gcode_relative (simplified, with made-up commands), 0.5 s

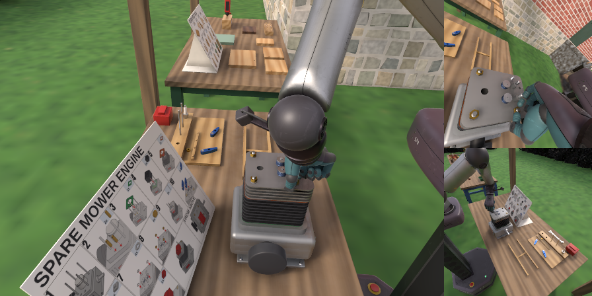R 375 1 214, 0 0 -100, -55 -84 0, 5, tips 18 33 106, 18 62 109, 6 43 73, -10 40 66, -22 39 60. Base. Camera 512 459 628, 3 -81 -59, -100 -6 3

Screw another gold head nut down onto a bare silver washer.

G91 G1 X0.5 Y0.1 Z0.1 A0.1 B-0.4 C-27.8 S0.0
M100 (thumb) -0.3 3.6 -0.6
M100 (index) 1.5 -7.8 0.1
